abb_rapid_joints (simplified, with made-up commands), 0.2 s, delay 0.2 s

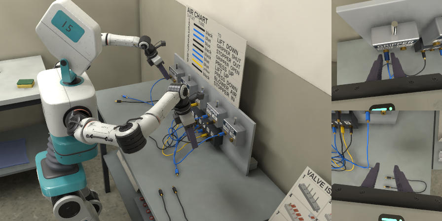R joints 136 64 -121 106 -80 84 47, 480 -349 1079, 27 -4 -96, -14 -99 0, 45. L joints 114 49 -114 81 -90 61 33, 653 337 1037, 50 0 -87, 0 -100 0, 25. Torso joints 365. Base. Camera -124 -1472 2010, 34 78 -52, 92 -39 1
T_ROB_R: MoveAbsJ [135.7,63.6,-120.8,106.5,-80.3,84.3,46.6], v10, fine, tool0;
T_ROB_R: g_MoveTo 45.5;
T_ROB_L: MoveAbsJ [113.7,49.1,-113.5,81.2,-90.0,61.4,33.1], v10, fine, tool0;
T_ROB_L: g_MoveTo 25.4;
Set_torso [365.3];
Set_base [0.0,0.0,0.0];

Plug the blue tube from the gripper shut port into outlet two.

T_ROB_R: MoveAbsJ [135.8,63.6,-120.8,106.6,-80.3,84.4,46.7], v10, fine, tool0;
T_ROB_L: MoveAbsJ [119.4,54.5,-113.4,89.3,-91.9,67.4,39.0], v200, fine, tool0;
